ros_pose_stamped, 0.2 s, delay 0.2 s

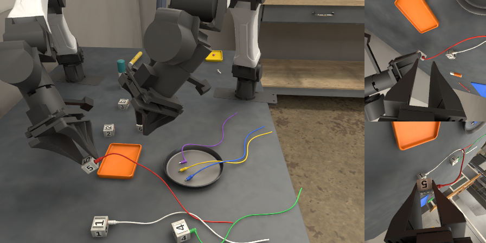R 521 3 82, 40 58 -71, -37 81 46, 25. L 472 109 141, 23 -61 -76, 69 65 -31, 25. Camera 897 274 464, -80 -17 -57, -21 98 -1
right_pose: {position: {x: 0.5206, y: 0.0027, z: 0.0816}, orientation: {x: -0.121, y: 0.916, z: 0.285, w: 0.253}}
right_gripper: {position: 0.0246}
left_pose: {position: {x: 0.4722, y: 0.1085, z: 0.1407}, orientation: {x: 0.327, y: 0.879, z: -0.261, w: 0.229}}
left_gripper: {position: 0.0252}

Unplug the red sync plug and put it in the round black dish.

right_pose: {position: {x: 0.5174, y: 0.0070, z: 0.0892}, orientation: {x: -0.156, y: 0.897, z: 0.332, w: 0.246}}
right_gripper: {position: 0.0145}
left_pose: {position: {x: 0.4878, y: 0.0834, z: 0.1459}, orientation: {x: 0.421, y: 0.830, z: -0.224, w: 0.288}}
left_gripper: {position: 0.0247}
